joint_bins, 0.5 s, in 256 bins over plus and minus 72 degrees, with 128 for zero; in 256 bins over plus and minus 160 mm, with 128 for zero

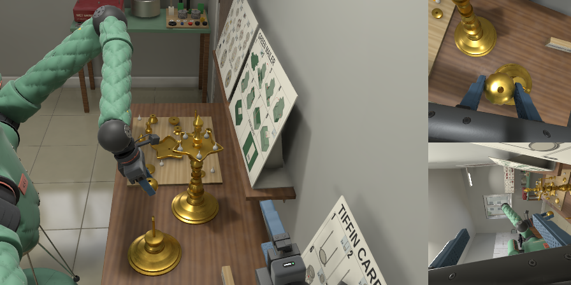R joints 128 79 -98 63 0 98 -160, 625 -751 533, 15 99 7, 17 4 -99, 110. L joints 128 5 -96 114 99 -76 -80, 521 -251 229, 41 -6 -91, -15 -99 0, 48. Torso joints 465. Camera 337 -1176 1087, 31 74 -59, 94 -34 5

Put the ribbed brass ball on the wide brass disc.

128 128 128 128 128 128 128 255 125 116 128 119 125 131 124 88 127
